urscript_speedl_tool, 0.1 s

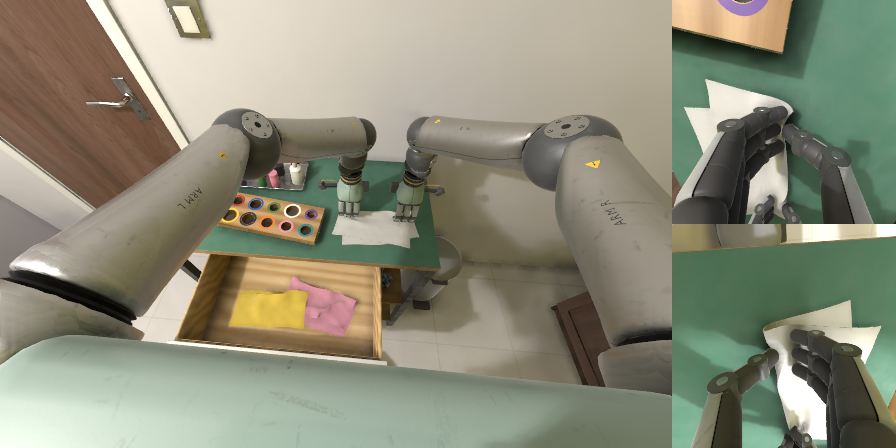R 217 671 492, 0 100 -5, -8 -5 -100, 14, tips 0 -15 144, 23 16 146, 0 16 146, -23 16 146. L 43 667 504, 1 100 0, 10 0 100, 0, tips 0 7 144, 23 -6 145, 0 -11 147, -23 -5 145. Base. Head 5 56. Camera 1492, 0 83 56, 100 0 0

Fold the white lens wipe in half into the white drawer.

speedl(in_tool([0.000, 0.009, 0.002, 0.04, 0.00, 0.00]), a=5) # right
rq_move(209) # right
set_thumb([0.000, -0.015, 0.001]) # right
set_index([0.000, 0.014, 0.002]) # right
set_middle([0.000, 0.014, 0.002]) # right
set_ring([0.000, 0.014, -0.001]) # right
speedl(in_tool([0.000, 0.000, 0.000, 0.00, 0.00, 0.00]), a=5) # left
rq_move(254) # left
set_thumb([0.000, 0.000, 0.000]) # left
set_index([0.000, 0.000, 0.000]) # left
set_middle([0.000, 0.000, 0.000]) # left
set_ring([0.000, 0.000, 0.000]) # left
set_base([0.000, 0.000, 0.00])
set_head([0.00, 0.00])
